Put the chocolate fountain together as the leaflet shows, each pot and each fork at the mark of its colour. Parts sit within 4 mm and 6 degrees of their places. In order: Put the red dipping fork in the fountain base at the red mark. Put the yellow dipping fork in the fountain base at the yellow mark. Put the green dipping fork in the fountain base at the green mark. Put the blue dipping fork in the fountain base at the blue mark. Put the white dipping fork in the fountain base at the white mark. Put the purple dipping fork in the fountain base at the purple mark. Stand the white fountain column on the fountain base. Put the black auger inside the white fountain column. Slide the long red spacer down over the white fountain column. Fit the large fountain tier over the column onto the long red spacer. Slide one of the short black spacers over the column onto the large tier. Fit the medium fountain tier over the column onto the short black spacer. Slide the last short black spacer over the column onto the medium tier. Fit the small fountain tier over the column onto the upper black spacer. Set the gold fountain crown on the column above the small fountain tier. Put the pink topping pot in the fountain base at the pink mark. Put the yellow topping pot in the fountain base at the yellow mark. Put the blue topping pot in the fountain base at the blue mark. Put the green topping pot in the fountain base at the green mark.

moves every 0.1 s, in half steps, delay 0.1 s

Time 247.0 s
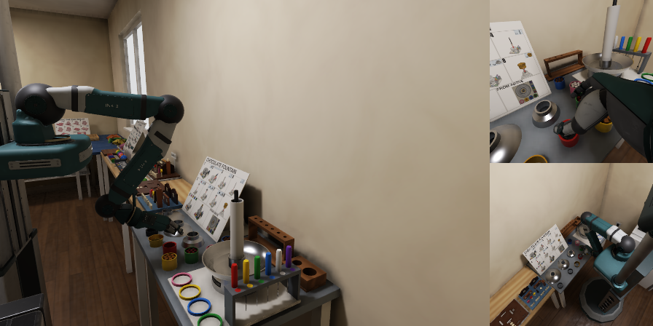C513 R431621495528568568592500462044t515506625i515587625m506543574e438516487

R493536503
R498516501
hold
hold
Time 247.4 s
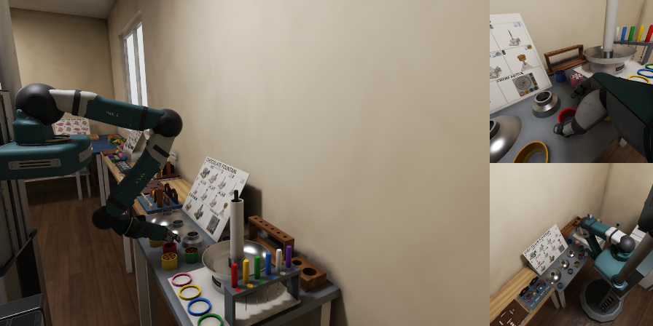C513 R430626495528567569593500462044t515506625i515587625m506543574e437522488

hold
hold
R500520500t500504500i500494500
R499540498
R499542498i500494500
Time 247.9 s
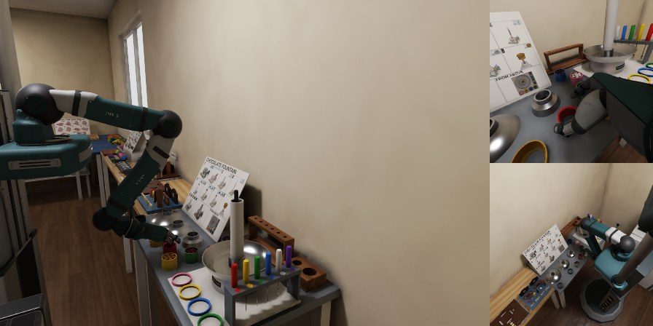C513 R430630495528567569593500462039t515509625i515583625m506543574e436525487

R499532498t500503500i500495500
Rt500503500i500495500
R500506500t500503500i500495500
Rt500503500i500495500
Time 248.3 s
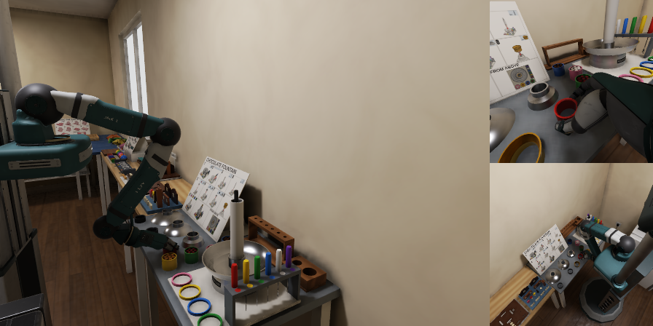C513 R430634495528567569593500462033t515512625i515577625m506543574e435529487

Rt500504500i500495500
Rt500504500i500495500
Rt501503500i501497500
Rt501509499i501491499m500500498
Rt501515498i502486497m500500497
Rt501516498i502485497m500500497
Rt501518497i502483496m500500497
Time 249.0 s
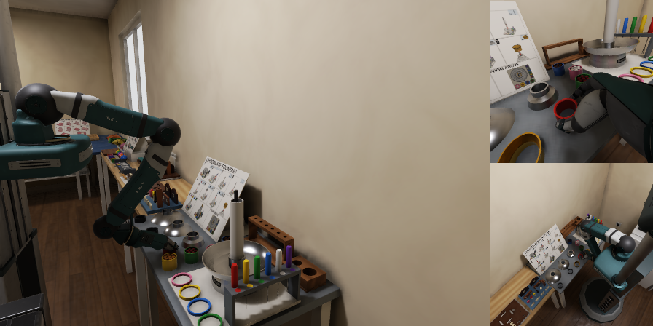C513 R430634495528567569593500462029t515515625i515574625m506543572e435529487

R502496499m500500497
R502478499500502500500m500500497
R505456496m500500497
R521430492500506500500
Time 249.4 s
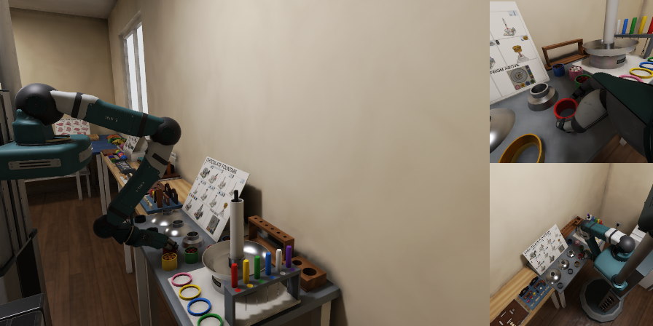C513 R430633495528567569592500462028t515515624i515573625m506544568e436528487

R537412486500510500500m500500497
R551406478500514500500
R562410472500516500500
R568412471502516499500m500501498
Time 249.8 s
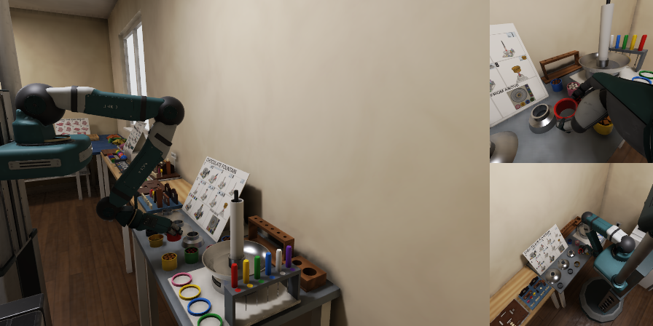C513 R439614491533567566589500455028t515515624i515573625m506544565e441503481

R570412471502516499500
R569412469500514500500
R569412469500514500500
R569412469500512500500
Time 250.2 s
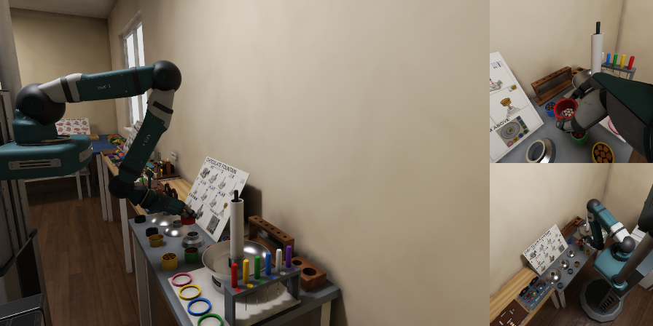C513 R454595485540567563584501446029t515515624i515573625m506545563e438477471

R569412467500512500500
R568410465499512498500
R567410461499512498500
R565410458500512500500
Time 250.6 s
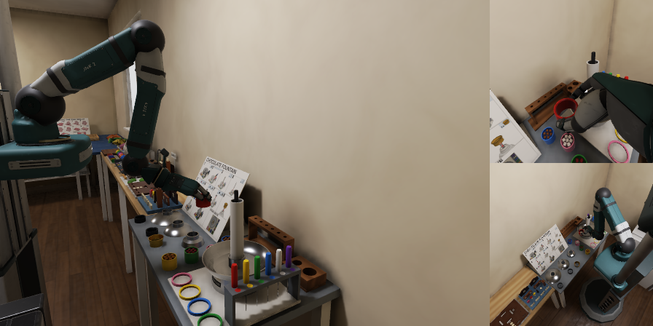C513 R466579479545567559580500439029t515515624i515573625m506545563e430459465

R562412456498512501500
R558410452498512501500
R554410447500512500500
R549412438500514500500
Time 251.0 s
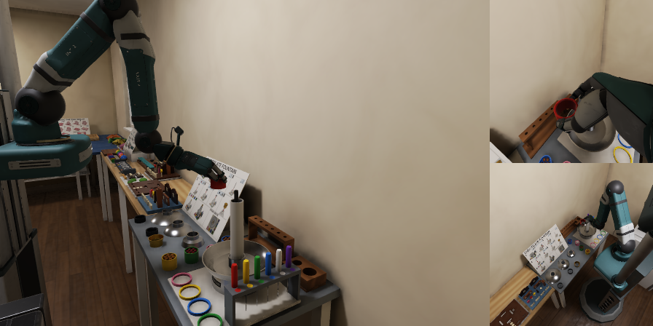C513 R481558469550567555573500432029t515515624i515573625m506545563e411438457

R542420432500516500500
R538452427500516500500
R533492429500514500500
R524534446500510500500
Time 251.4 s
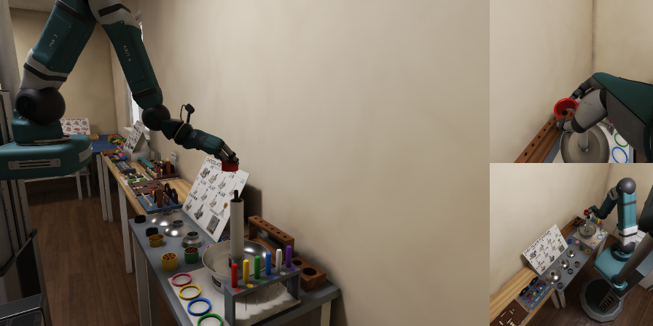C513 R490545456556567549566501425029t515515624i515573625m506545563e404433452

R515558466499506498500
R506568483
R503566490500502500500
R500558494
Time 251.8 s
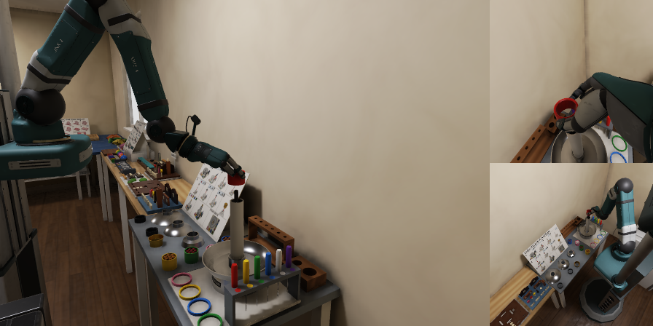C513 R493555450558567547563500422029t515515624i515573625m506545563e413440450

R499544496
R499524498
hold
R500500500
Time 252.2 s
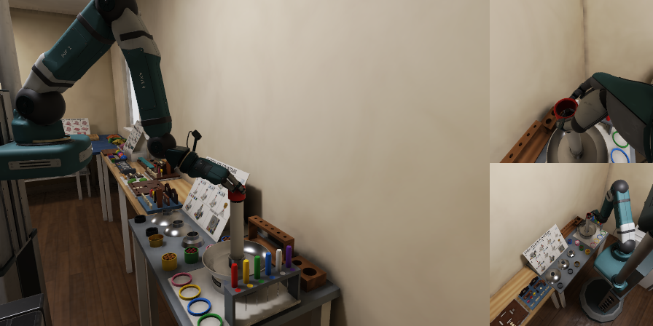C513 R493565449558567547562501422029t515515624i515573625m506545563e420447449

hold
hold
R500504500498500501500
R500508500497498499500
R502512499
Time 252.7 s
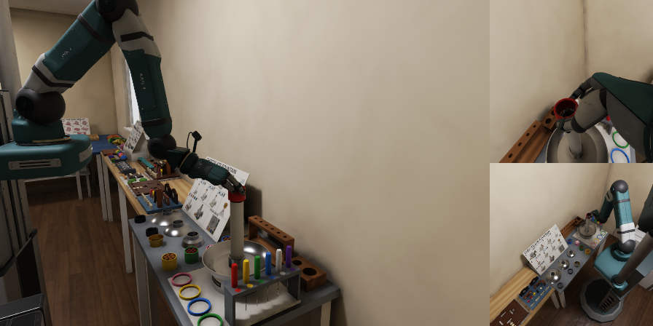C513 R493565449558567546562500422029t515515624i515573625m506545563e421447448

R500518500
R500530500
R499546498
R499562498
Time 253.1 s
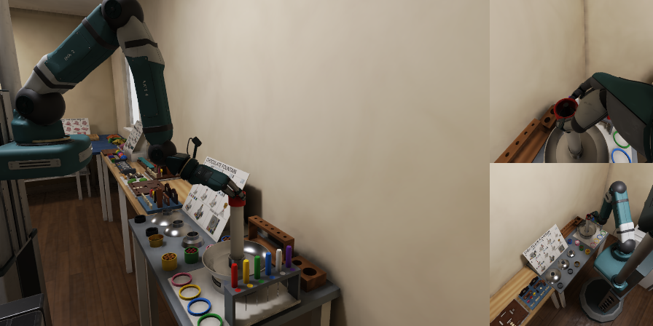C513 R493572449558567546563499422029t515515624i515573625m506545563e426453448

R500574500
R500580500
R500580500
R499580498
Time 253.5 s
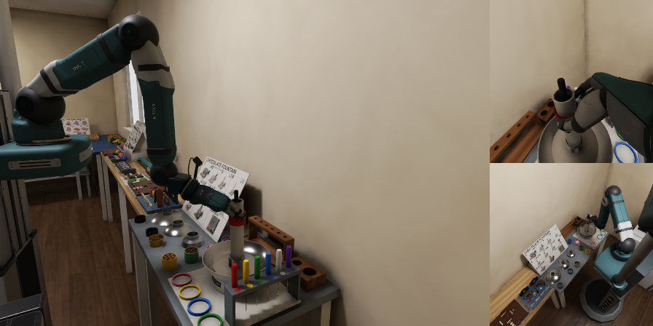C513 R493588449558567546563499422029t515515624i515573625m506545563e435467447

R497580499
R497580499
R499576498
R499564498
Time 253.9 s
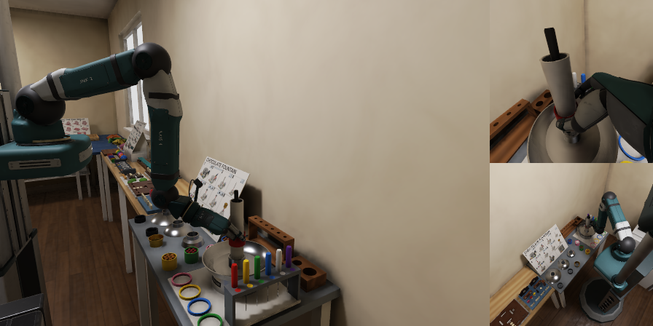C513 R493602449558567546563499422029t515515624i515573625m506545563e440479446

R499546498
R499522498
hold
R499500498
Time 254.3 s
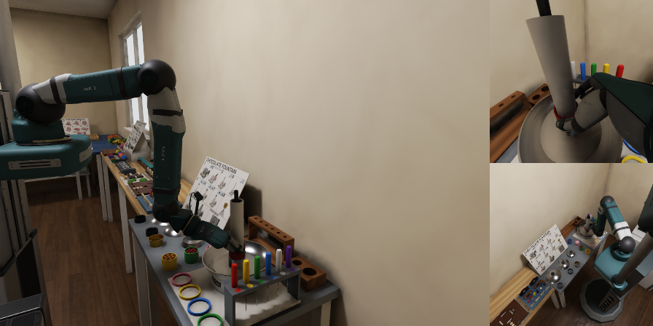C513 R493610449558567546563499422029t515515624i515573625m506545563e442490446

hold
Rt501513499i501487498
R500502500t500504500i500496500
Rt500499500i500501500
Rt500497500i500503500
Rt499495500i500505500
Rt499489500i500513500m500499505
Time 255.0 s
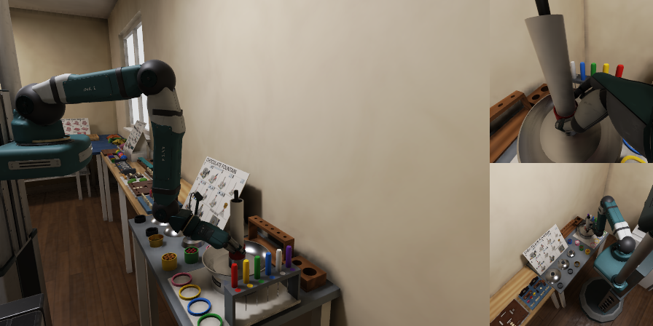C513 R493611449558567546563499422033t515513625i515576625m506545563e442490446

R497498497t500493500m500500506
R485490489500502500500t500497500i500507500m500500506
R472476479500506500500m500500506
R455458466500508500500m500499505
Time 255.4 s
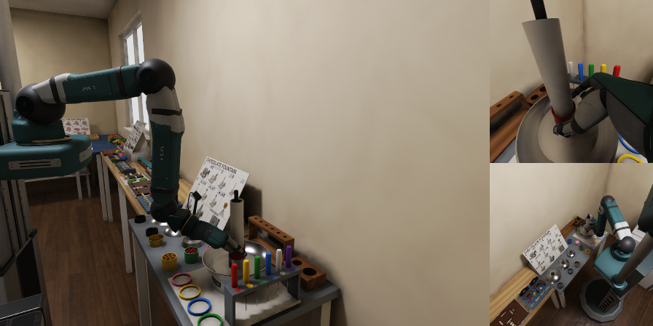C513 R490609447559567545561499421045t515506625i515587626m506544570e442488444

R443444458500512500500
R435438465500510500500m500500502
R435442487500506500500
R440470532500496500500
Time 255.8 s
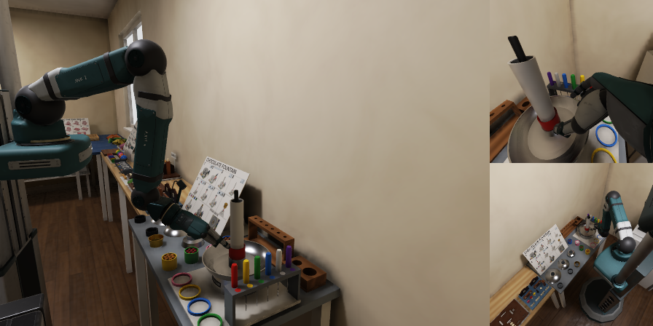C513 R478597440561568541556499417044t515506625i515587626m506543574e438476439

R447500572502486499500
R451516596502478499500
R454520602502476499500
R454520602501474497500
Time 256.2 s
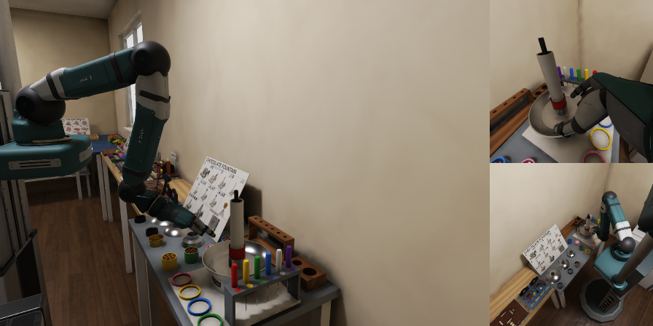C513 R467598457556567549566500425044t515506625i515587626m506544574e440480450

R454520602501472497500
R454520604502472499500
R454520604502470499500
R454520604502470499500
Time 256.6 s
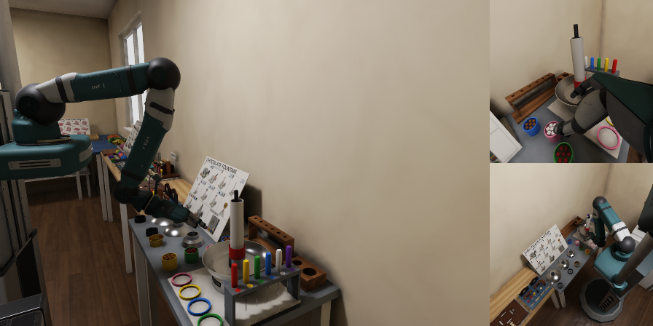C513 R457602478546566559580499440044t515506625i515587626m506544574e442488467

R454520602504470499500
R454520602504468499500
R453518604502468499500
R454518602503468501500
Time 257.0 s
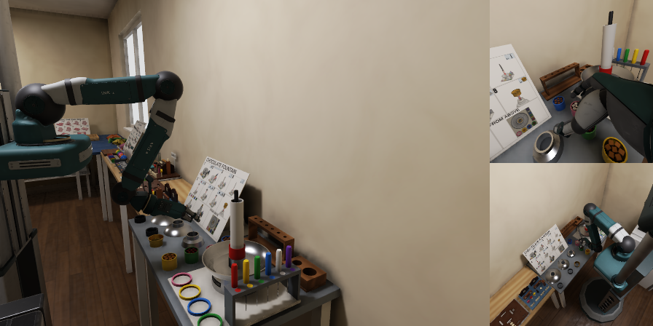C513 R447606499532565569591499459044t515506625i515587626m506544574e438495486

R454520602503468501500
R454520602502468499500
R454518602502468499500
R452518602502468499500
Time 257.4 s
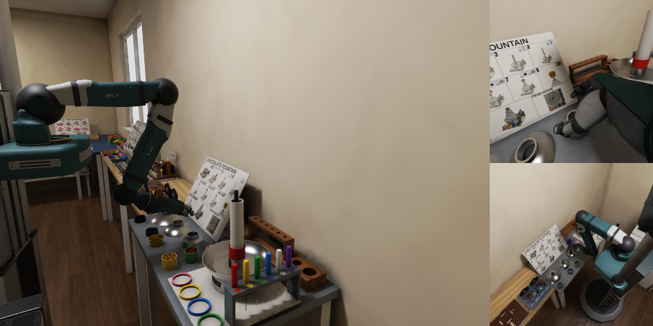C513 R438610517517564575597499478044t515506625i515587626m506544574e432498499

R452518602503470501500
R454518602503470501500
R454518602501472502500
R454518602500472500500
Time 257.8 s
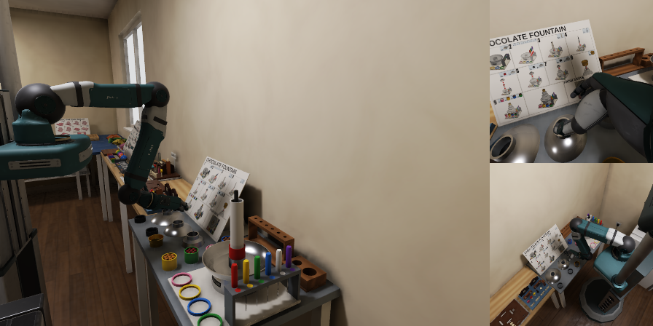C513 R426614540499563578600500501044t515506625i515587626m506544574e418500518

R452518602502474499500
R452518602503476501500
R453520600503478501500
R455522595501480502500
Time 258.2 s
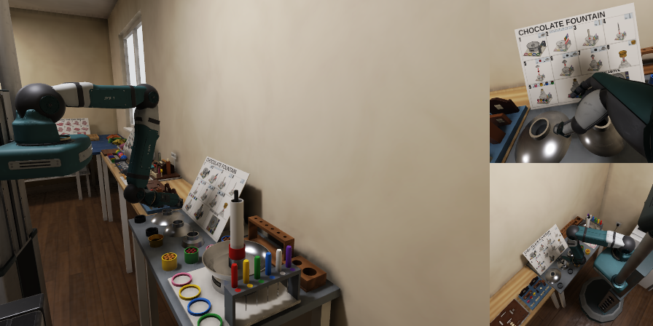C513 R416618561485562577598500519044t515506625i515587626m506544574e405502527

R460524584500482500500
R471526558500488500500
R483526533500492500500
R492516514
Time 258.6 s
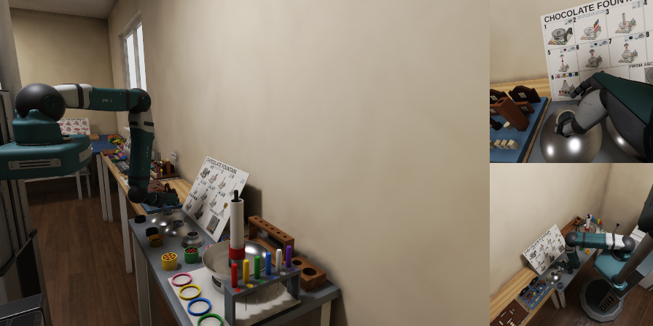C513 R410624574477562575596500528044t515506625i515587626m506544574e398506532

hold
hold
hold
hold
R501520497t500503500i500496500
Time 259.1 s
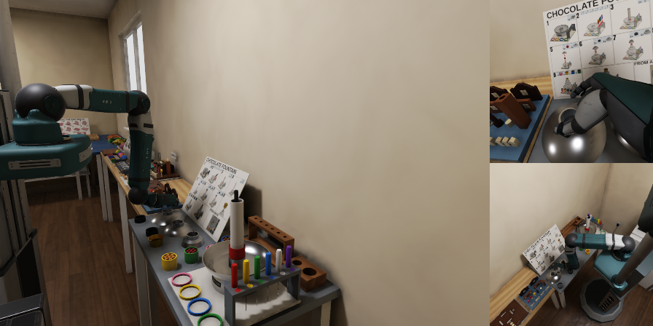C513 R409624575477562575596500529044t515506625i515587626m506544574e398506532

R499540498
R500542500i500496500
R500530500t500502500i500496500
R501516497t500502500i500496500
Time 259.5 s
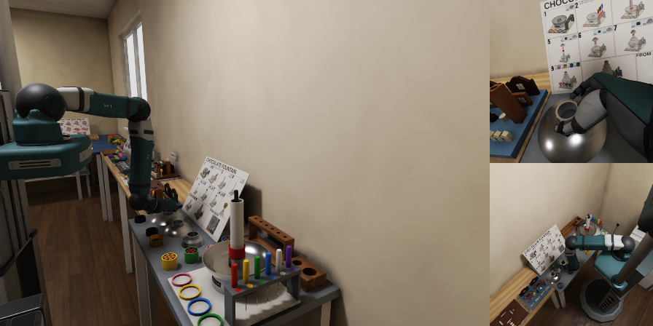C513 R409632575477562575596500529039t515509625i515583626m506544574e398514532

Rt500502500i500496500
Rt500503500i500495500
Rt500503500i500495500
Rt500503500i500494500
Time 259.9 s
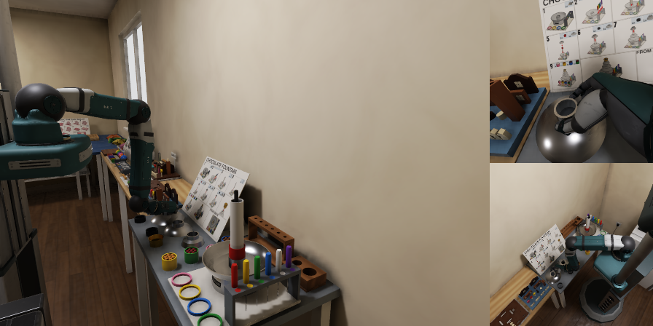C513 R409633575477562575596500529035t515511625i515578626m506544574e398515531

Rt500504500i500494500
Rt500504500i500499500
Rt501500500i500498500
Rt501507499i501491498m500500499
Rt501514498i502484497m500500497
Rt501519497i502480495
Rm500500497
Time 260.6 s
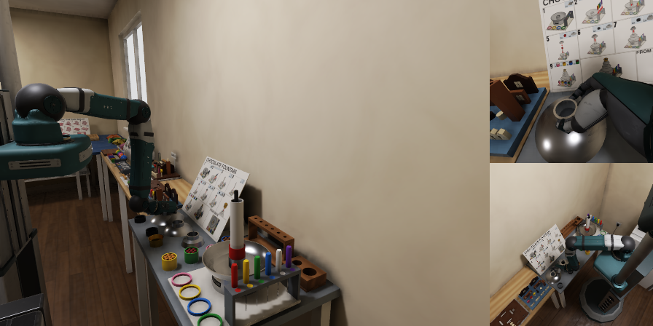C513 R409633575477562575596500529028t515514624i515572625m506544572e398515531

R500496500t501520496i502480495m500500497
R501478497m500500497
R506456493502502499500m500500497
R521434477502506499500
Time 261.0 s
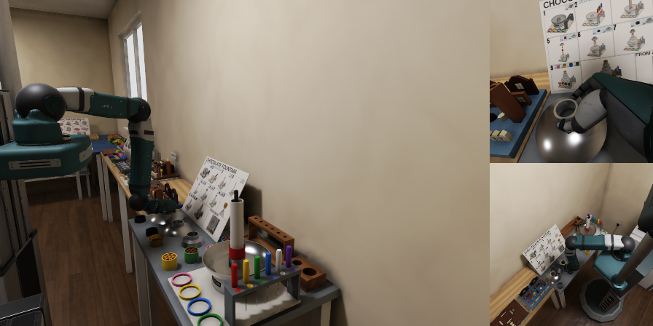C513 R410628574478562575596500528028t514515624i515572625m506544568e398511532

R536422460500512500500t502519497m500500497
R551424444500516500500
R559430432500520500500m500500497
R564436426500522500500
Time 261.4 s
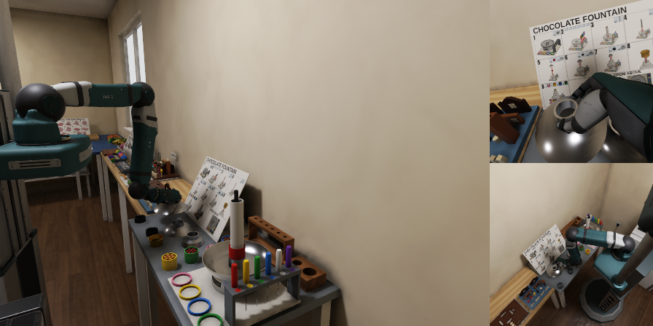C513 R420613563486562577598500518028t515515624i515572625m506544565e406496526

R564438428501524502500
R566438427502524499500m500501498
R566436427502524499500
R565436425500524500500
